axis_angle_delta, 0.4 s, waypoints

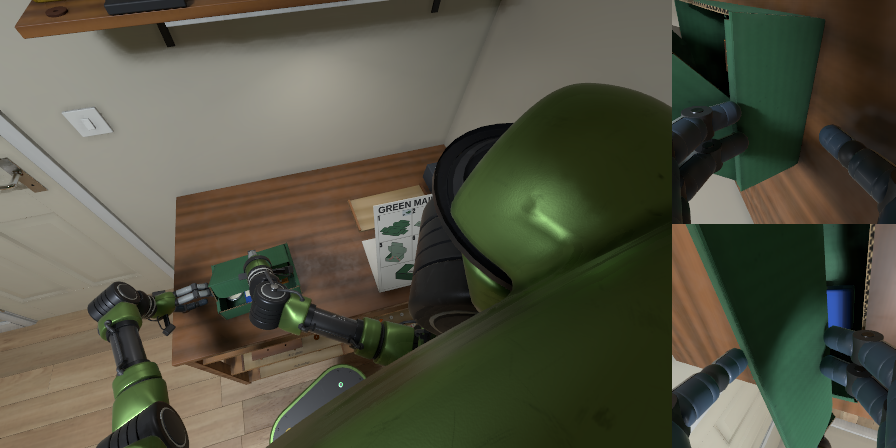R 476 -90 938, 47 4 -88, -81 43 -41, 52, tips 0 -35 145, 12 36 146, -12 33 146. L 556 49 853, -17 -81 -56, 21 53 -82, 52, tips 0 34 145, 12 -38 147, -12 -33 146. Base. Head -41 57. Camera 81 -46 1710, 41 -36 -84, -66 -75 0

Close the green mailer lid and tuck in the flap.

right position: 0.2 -0.1 -0.8; rotation: -0.06 -1.00 0.06 8.2; gripper: 3.2; thumb: 0.0 0.6 -0.1; index: 0.0 -0.5 -0.1; middle: 0.0 -0.7 -0.1
left position: 0.0 0.0 -0.9; rotation: 0.84 -0.50 0.22 1.6; gripper: 3.8; thumb: 0.0 0.0 0.0; index: 0.0 4.1 -1.3; middle: 0.0 0.0 0.0
base: 0.0 0.0 0.0
head: 0.2 0.0
